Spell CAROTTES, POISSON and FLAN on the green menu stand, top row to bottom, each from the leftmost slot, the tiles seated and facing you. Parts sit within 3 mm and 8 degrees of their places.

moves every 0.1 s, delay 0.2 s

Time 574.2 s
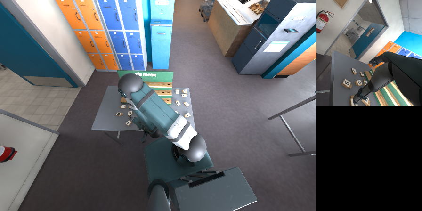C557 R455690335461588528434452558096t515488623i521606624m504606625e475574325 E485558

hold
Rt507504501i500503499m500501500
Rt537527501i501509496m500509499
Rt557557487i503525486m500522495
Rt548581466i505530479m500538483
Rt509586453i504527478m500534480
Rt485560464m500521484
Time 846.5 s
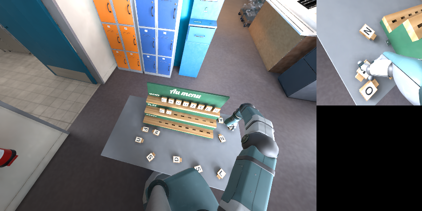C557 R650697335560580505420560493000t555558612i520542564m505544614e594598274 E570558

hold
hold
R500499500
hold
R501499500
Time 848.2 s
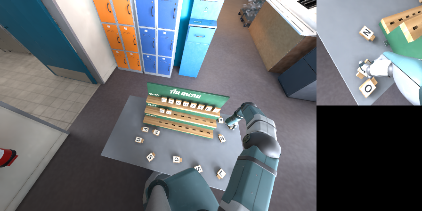C557 R650696335560580504420560493000t553560610i520542564m504552620e594598274 E570558

hold
hold
R500500499
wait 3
R499492500501502499500
R497484499502505498500
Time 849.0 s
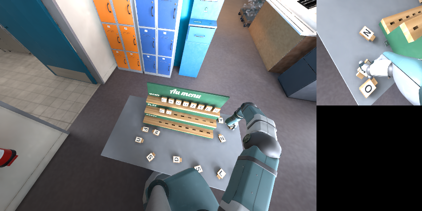C557 R650696335560580504420560493000t553560610i520542564m504551620e594598274 E570558

R493476498504509497500
R489472497506514496500
R485468496508519496500
R482467496511522496500
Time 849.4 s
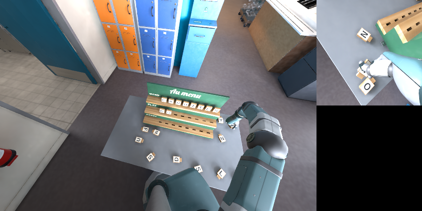C557 R648689334562578502422562503000t553560610i520542564m504551620e591585272 E570558

R480467497513524496500
R479468498514525497500
R478469499516525498500
R477470499517525500500
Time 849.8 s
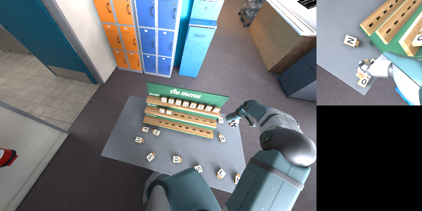C557 R641675332566575494432563538000t553560610i520542564m504552620e584566266 E570558

R475471499518525501500
R475472501520525503500
R474472502521525504500
R473473501522523506500
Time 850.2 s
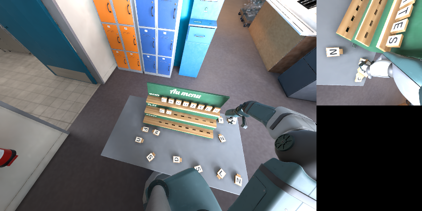C557 R631663332563577490453549574000t553560610i520542564m504552620e576551258 E570558

R472475502523522507500
R472476502523521509500
R472478503524520510500
R471479504525518512500
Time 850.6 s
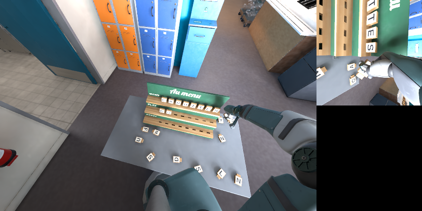C557 R620652333554584496479518596000t553560610i520542564m504551620e568541249 E570558

R471482504525517513500
R471484505526515515500
R470487507526513516500
R471490509526511517500
